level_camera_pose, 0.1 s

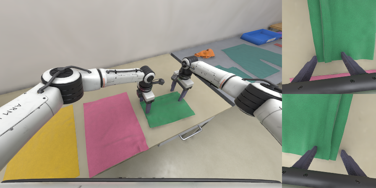R 246 558 463, 0 100 2, -39 -2 92, 84. L 22 557 370, -1 100 2, 38 2 -92, 85. Base. Head 0 50. Camera 1373, 0 77 64, 100 0 0
R562639366500600502461498592084 L505639342499600502538502408085 B500500500 E500500

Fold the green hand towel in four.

R562636366500600501461499592085 L506636342500600501538501408085
